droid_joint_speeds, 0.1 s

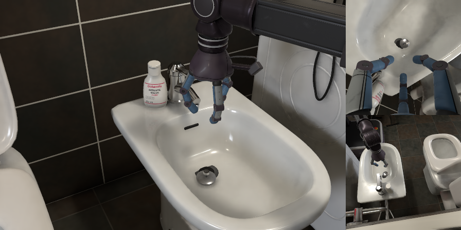R joints 69 89 136 0 -90 -85, 289 -621 207, 0 0 -100, 96 28 0, 48, tips 0 -32 146, 28 16 146, -28 16 146. Torso joints 251. Camera 686 -32 680, -38 -73 -57, -88 47 -1

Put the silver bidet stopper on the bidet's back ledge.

[0.00, 0.000, 0.000, 0.00, 0.00, 0.00, 0.66, 0.000, 0.000, 0.000, 0.000, 0.000, 0.000, 0.000, 0.000, 0.000, -0.100]
